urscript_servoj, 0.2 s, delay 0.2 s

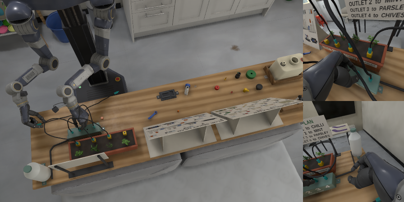R joints 7 12 24 102 33 -72 15, 529 -273 962, 35 62 -70, 87 -50 0, 7, tips 15 32 124, 16 63 126, 7 44 74, -10 40 66, -21 39 60. L joints -33 40 -14 63 -27 -81 99, 582 -83 914, 27 -31 -91, -69 -72 4, 7, tips 15 -32 124, 15 -62 126, 7 -44 74, -10 -40 66, -22 -39 59. Torso joints 641. Base. Camera 1092 216 2206, -40 11 -91, 24 97 1
servoj([0.1192, 0.2045, 0.4151, 1.7838, 0.5828, -1.2514, 0.2678]) # right
rq_move(237) # right
set_thumb([0.015, 0.032, 0.124]) # right
set_index([0.016, 0.063, 0.126]) # right
set_middle([0.007, 0.044, 0.074]) # right
set_ring([-0.010, 0.040, 0.066]) # right
set_little([-0.021, 0.039, 0.060]) # right
servoj([-0.5738, 0.7024, -0.2379, 1.0953, -0.4737, -1.4193, 1.7318]) # left
rq_move(238) # left
set_thumb([0.015, -0.032, 0.124]) # left
set_index([0.015, -0.062, 0.126]) # left
set_middle([0.007, -0.044, 0.074]) # left
set_ring([-0.010, -0.040, 0.066]) # left
set_little([-0.022, -0.039, 0.059]) # left
set_torso([0.641])
set_base([0.000, 0.000, 0.0000])

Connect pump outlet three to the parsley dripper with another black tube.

set_index([0.015, 0.062, 0.125]) # right
servoj([-0.5537, 0.5826, -0.2547, 1.2027, -0.5429, -1.2658, 1.8533]) # left
set_thumb([0.015, -0.031, 0.125]) # left
set_ring([-0.010, -0.040, 0.065]) # left
set_little([-0.021, -0.039, 0.059]) # left
set_base([0.000, 0.000, -0.0002])
